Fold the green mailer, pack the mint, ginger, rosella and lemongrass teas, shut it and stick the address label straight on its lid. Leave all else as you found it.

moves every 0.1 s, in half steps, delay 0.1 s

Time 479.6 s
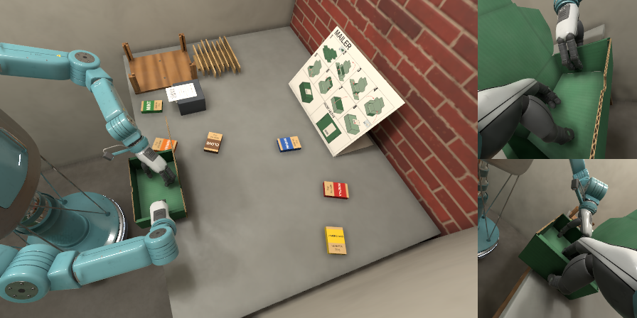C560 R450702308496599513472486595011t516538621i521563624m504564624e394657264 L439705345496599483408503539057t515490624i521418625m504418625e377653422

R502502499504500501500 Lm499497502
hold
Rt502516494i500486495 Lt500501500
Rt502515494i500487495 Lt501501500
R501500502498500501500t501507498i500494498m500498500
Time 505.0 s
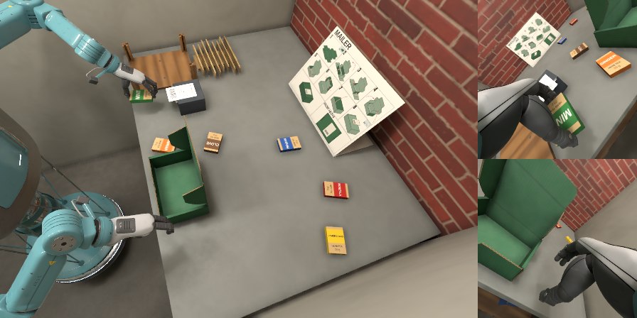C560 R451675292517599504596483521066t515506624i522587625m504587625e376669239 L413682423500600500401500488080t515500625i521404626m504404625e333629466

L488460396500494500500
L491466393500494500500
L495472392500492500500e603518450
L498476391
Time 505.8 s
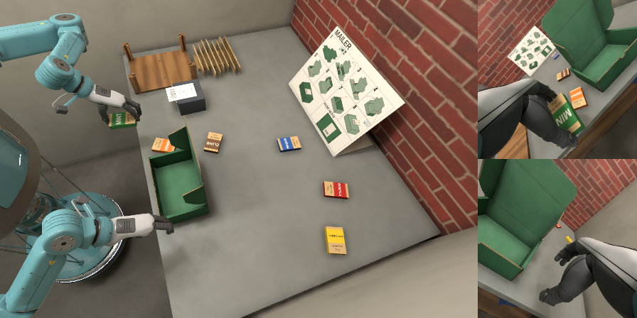C560 R451676292517599504596483521066t515506624i522587625m504587625e376669239 L412670378499600500402499479080t515500625i521404626m504404625e373636440

L543502398500494500500e573460405
L557508407500494500500e559480406
L571514417499494498500e543498411
L582520430497494499500e532504419
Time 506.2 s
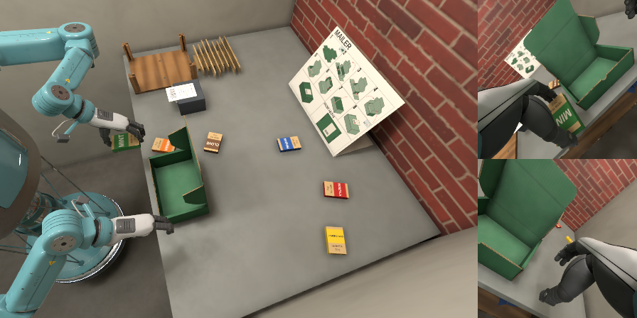C560 R451676292517599504596483521066t515506624i522587625m504587625e376669239 L422671357499600501403499474080t515500625i521404626m504404625e386631420

L593526449497494499500e521504432
L601530467499496498500
L604534483499496498500
L602540495499496498500
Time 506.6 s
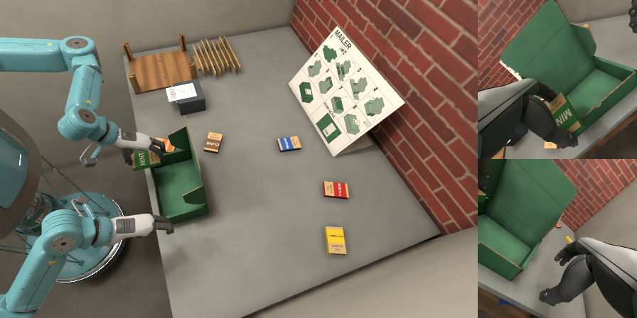C560 R451675292517598504596483521066t515506624i522587625m504587625e376669239 L441676347499600501405499470080t515500625i521404626m504404625e390632406

L572562507
L537582515
L514588516
L508582510
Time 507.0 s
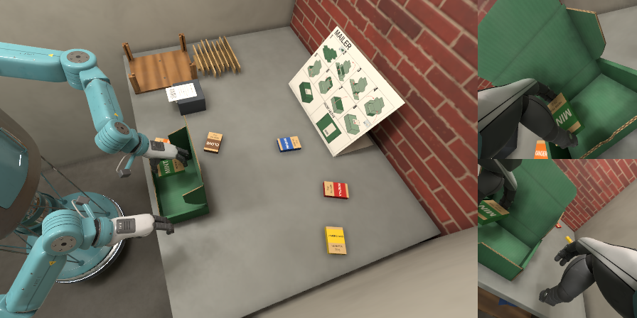C560 R451676292517599504596483521066t515506624i522587625m504587625e376669239 L454689348499600500405499468080t515499625i521404626m504404625e389639401

L504574505
L501566502t499494500i500503500m501503500
L498542501t500498500i500501500m500501500
Lt500501500i500499500m500499500
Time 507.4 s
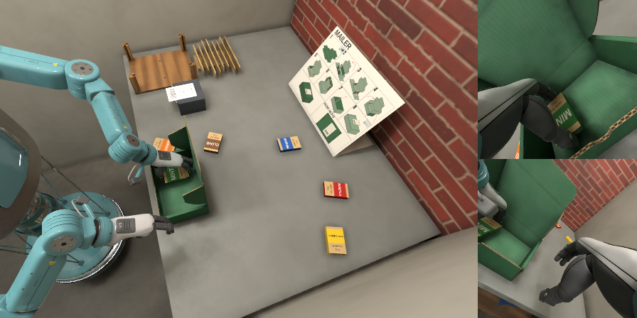C560 R451676292517599504596483521066t515506624i522587625m504587625e376669239 L454704349500600500405500468081t515500625i521404626m504404625e387645399

Li500498500m500498500
Lt500501500i500498500m500498500
L501500502t500502500i500498500m500497500
Lt500504500i500498500m500497500
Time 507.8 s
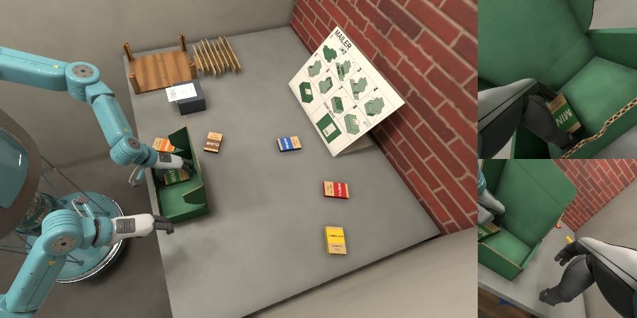C560 R451675292517599504596483521066t515506624i522587625m504587625e376669239 L454705349500600500405500468085t515502625i521402626m504402625e387646400

Lm500496500
Lt500504500i500498500
hold
Lt500502500i500499500
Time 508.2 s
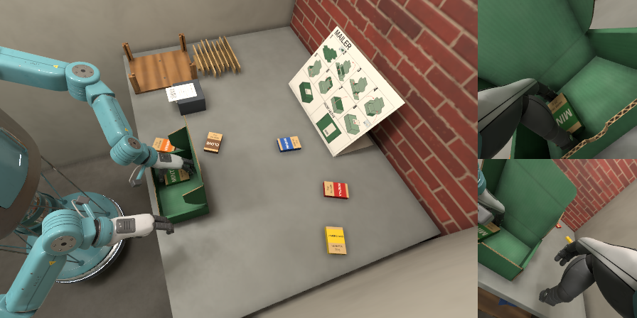C560 R451676292517599504596483521066t515506624i522587625m504587625e376669239 L454705349500600500405500468093t515507625i521398626m504398625e387646400

Lt500501500
Lt500501500
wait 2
L500470500
L502442499
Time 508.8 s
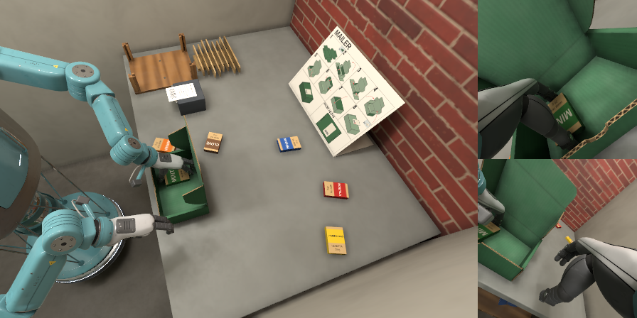C560 R451676292517599504596483521066t515506624i522587625m504587625e376669239 L454703349500600500405500468096t515509624i521398626m504398625e387645400

L502426499
L500430500e511462509
L500428500e511458507
L493434498t500503499i500497499m500497500
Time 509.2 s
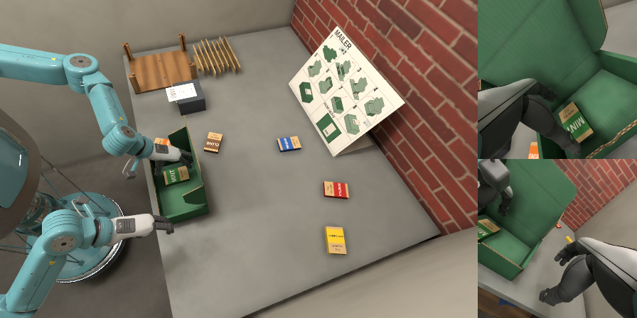C560 R451676292517599504596483521066t515506624i522587625m504587625e376669239 L454688349500600500405500468096t515509624i521398626m504398625e389637402

L458454487500508500500t500504499i500496499m500496500
L418478477501516502500
L399488488501520502500e489504548
L397490508500522500500e485502562
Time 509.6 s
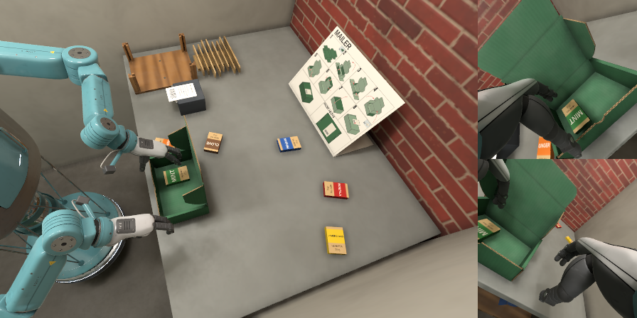C560 R451676292517599504596483521066t515506624i522587625m504587625e375669239 L441681346500600500403500477096t515512623i521394624m504394625e388636409

L405490539500524500500e475500582
L420492563501526502500e464498599
L451500586499528503500e448496609
L481510598499528503500e438496610
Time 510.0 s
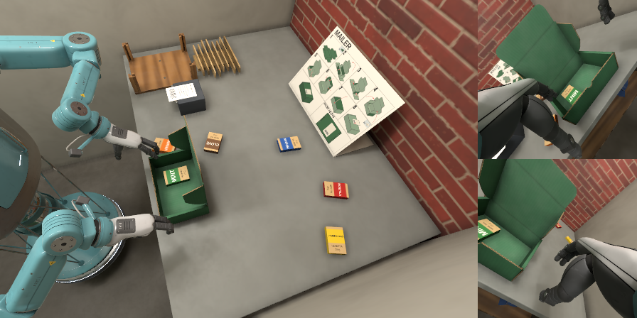C560 R451675292517598504596483521066t515506624i522587625m504587625e376669239 L425679358501600500400501496096t515513623i521394624m504394625e381635428

R500500500 L515520600501524502500e437496594
L540530592501520502500e446498569
L560536581501518502500
L566538568500516500500
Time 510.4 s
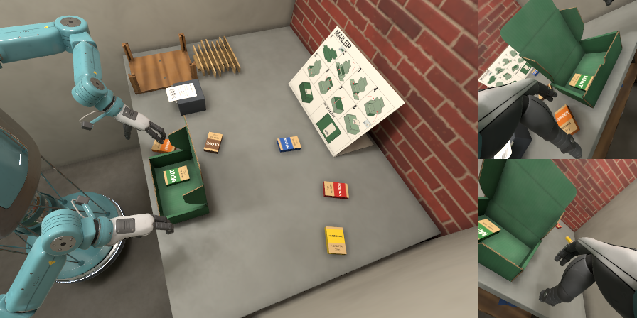C560 R451675292517598504596483521066t515506624i522587625m504587625e376669239 L431685377499600500401499512096t515513623i521394624m504394625e370635443

L546526541
hold
hold
hold
